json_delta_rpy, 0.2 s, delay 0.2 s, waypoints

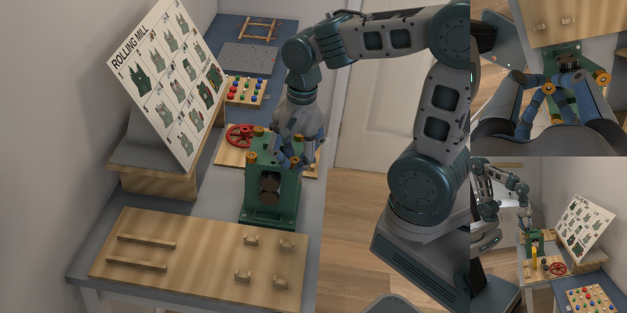R 357 216 173, 0 0 -100, 96 -29 0, 21, tips 0 -19 158, 20 0 157, 0 21 157, -20 0 158. Base. Camera -186 835 849, 60 -49 -63, -64 -77 0

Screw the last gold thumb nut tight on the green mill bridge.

{"arm": {"position": {"x": 0.6, "y": -1.9, "z": -0.2}, "rotation": {"roll": 0.0, "pitch": 0.0, "yaw": -56.5}, "grip": 0.04, "thumb": {"thumb_x": 0.0, "thumb_y": 5.3, "thumb_z": -2.3}, "index": {"index_x": -6.7, "index_y": 0.0, "index_z": -2.7}, "middle": {"middle_x": 0.0, "middle_y": -7.0, "middle_z": -3.1}, "ring": {"ring_x": 7.8, "ring_y": 0.0, "ring_z": -3.3}}, "base": {"forward": 0.0, "left": 0.0, "turn_left": -0.1}}
